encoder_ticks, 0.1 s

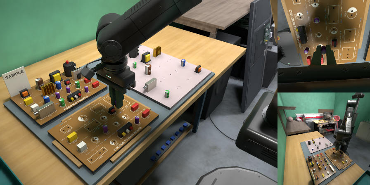R joints -43 45 81 0 53 -46, 492 315 856, 0 0 -100, 100 -1 0, 11. Torso joints 417. Camera 112 680 1291, 50 -62 -60, -77 -64 1
1558,2564,2973,2046,2655,1525,11,417

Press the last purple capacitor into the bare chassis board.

1531,2599,2975,2051,2616,1549,0,417
